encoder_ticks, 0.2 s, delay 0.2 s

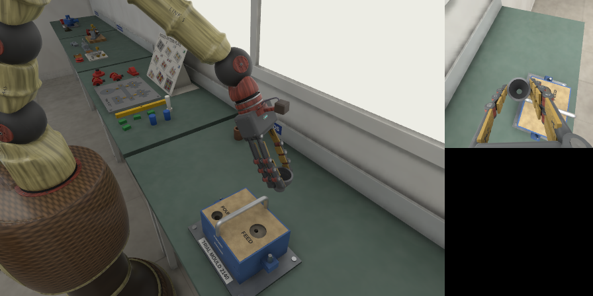R joints 55 24 5 105 -37 26 -115, 360 -600 1078, 1 -48 -87, -100 -1 -1, 52. Torso joints 266. Camera -99 -801 1524, 62 51 -60, 61 -79 -5
2675,2319,2105,3238,1629,2346,738,52,266

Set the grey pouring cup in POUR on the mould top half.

2696,2198,2133,3377,1609,2342,810,44,270
